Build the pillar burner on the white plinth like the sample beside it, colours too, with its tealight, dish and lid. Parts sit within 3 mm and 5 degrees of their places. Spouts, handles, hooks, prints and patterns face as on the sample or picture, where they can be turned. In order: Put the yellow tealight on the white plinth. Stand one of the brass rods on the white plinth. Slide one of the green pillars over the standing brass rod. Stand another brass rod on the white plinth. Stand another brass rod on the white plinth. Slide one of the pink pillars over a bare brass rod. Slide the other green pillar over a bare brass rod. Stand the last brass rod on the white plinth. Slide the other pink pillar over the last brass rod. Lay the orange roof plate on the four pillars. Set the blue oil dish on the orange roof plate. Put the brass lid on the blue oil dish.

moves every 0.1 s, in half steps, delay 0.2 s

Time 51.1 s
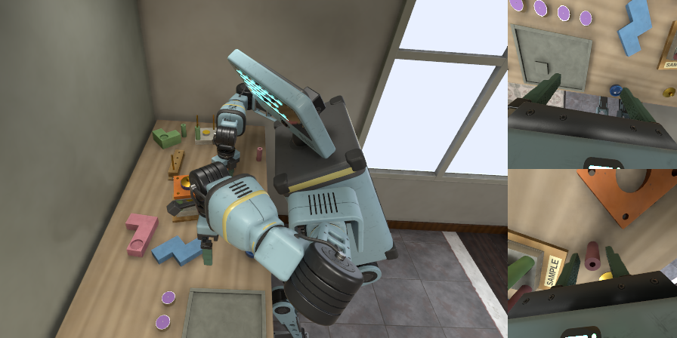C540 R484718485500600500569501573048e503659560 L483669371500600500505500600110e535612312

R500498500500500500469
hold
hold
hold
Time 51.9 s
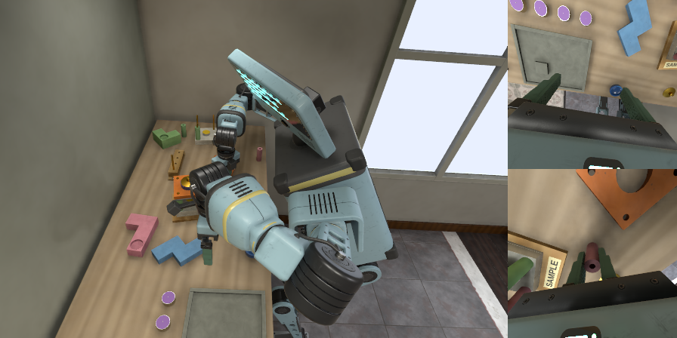C540 R484719485500600500569500573023e503659560 L483669371500600500505500600110e535612312

R477442557
R468444574
R464450583e552478541
R462456589502500499500
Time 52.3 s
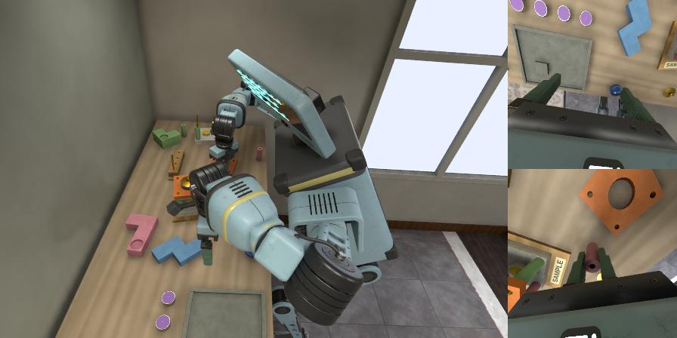C540 R481708492500600499569501573023e508655565 L483669371500600500505500600110e535612312

R460458590
R460464590
R460462590
R460464590
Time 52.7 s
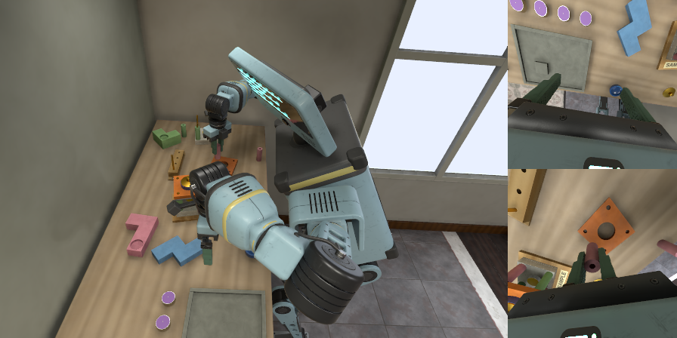C540 R473698510500600500569500573023e519652573 L483669371500600500505500600110e534611312

R460466592
R460470592
R460470592e513490503
R460472592e505488502
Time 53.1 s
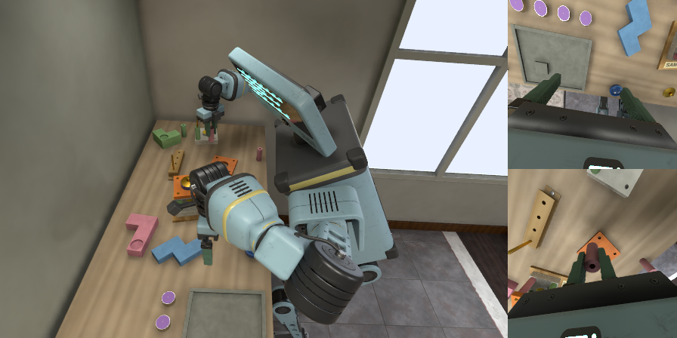C540 R465690530500600499569500573023e525651576 L483669371500600500505500600110e535611312

R458472593e499490498
R458476593e490492494
R458482593e484494490
R456488594e479488486
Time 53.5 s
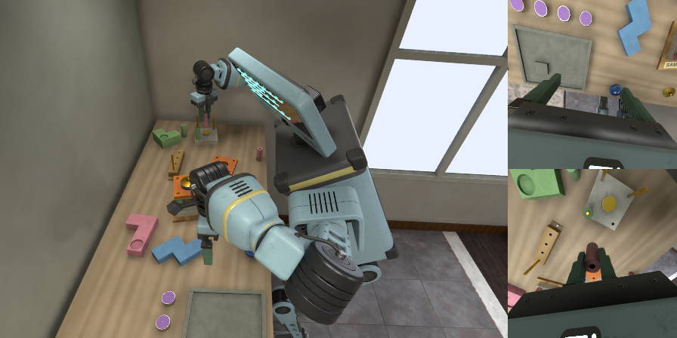C540 R456684551500600499569501573023e526649577 L483669371499600500505500600110e535611312

R458498593
R462514580
R471532562
R481538534
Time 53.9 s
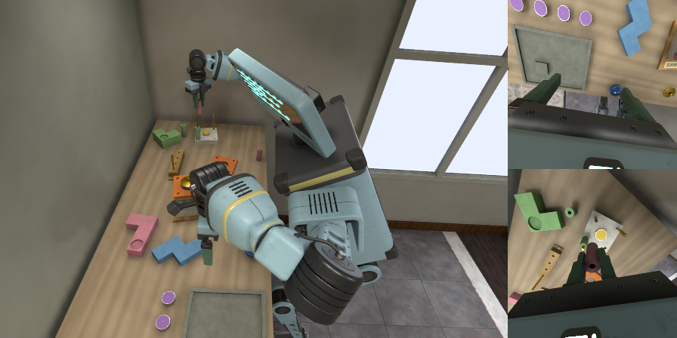C540 R447682571500600499569500573023e522647574 L483669371500600500505500600110e535612312

R493534513500500500500
R498520501
hold
hold
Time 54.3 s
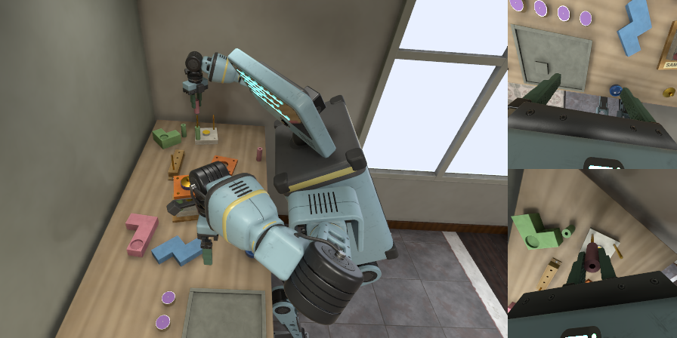C540 R444689580500600499569500573023e519649573 L483669371500600500505500600110e535612312

hold
R499502498
R499506498502500499500
R499510498
R499512498
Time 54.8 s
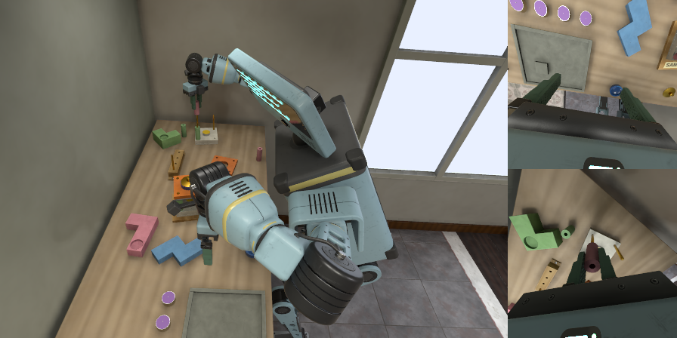C540 R443690580500600499569500573023e519650573 L483669371500600500505500600110e535612312

R500512500
R500510500
R500510500
R500510500
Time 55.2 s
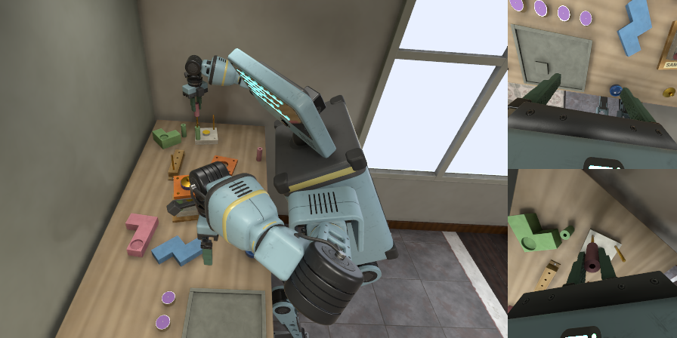C540 R443692580501600500569499573023e519651573 L483669371500600500505500600110e535612312

R500508500
hold
hold
hold
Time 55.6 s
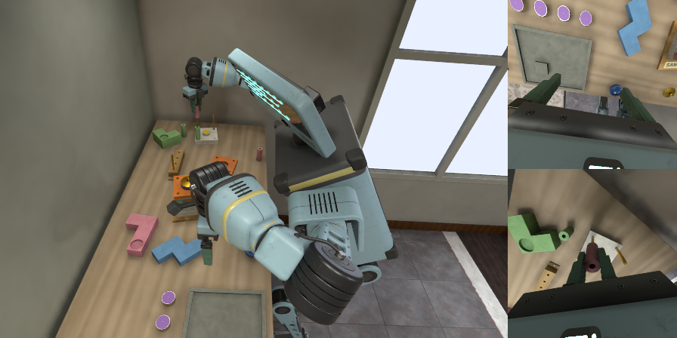C540 R443694580501600500569499573023e519652573 L483669371500600500505500600110e535612312

R500520500
R500540500
R500554500
R500556500
R500552500
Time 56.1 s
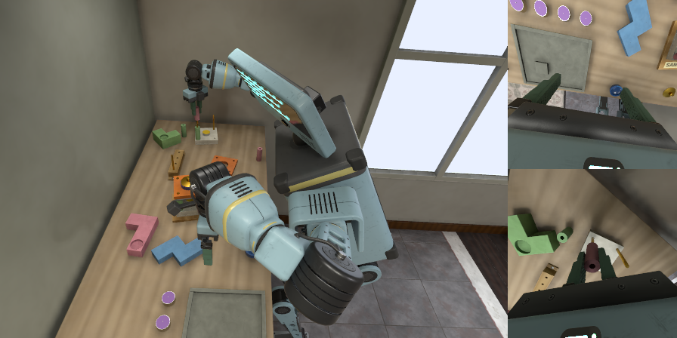C540 R443698580501600500569499573023e519653573 L483669371500600500505500600110e535612312

R500544500
R502532499e504504503
R502520499
R500510500
